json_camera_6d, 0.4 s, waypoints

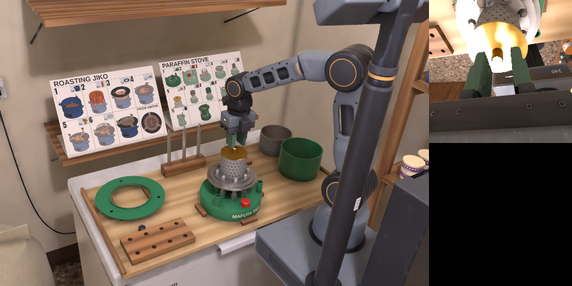R 67 -6 1309, -6 85 52, 85 -23 47, 28. Base. Camera 925, 5 -86 -52
{"arm": {"position": [0.067, -0.006, 1.309], "rotation": [-0.516, -0.469, 0.716, 0.854, -0.227, 0.468], "gripper": 0.028}, "base": [0.000, 0.000, 0.000]}

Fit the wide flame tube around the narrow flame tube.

{"arm": {"position": [0.093, -0.034, 1.365], "rotation": [-0.517, -0.470, 0.715, 0.854, -0.221, 0.471], "gripper": 0.028}, "base": [0.000, 0.000, 0.000]}
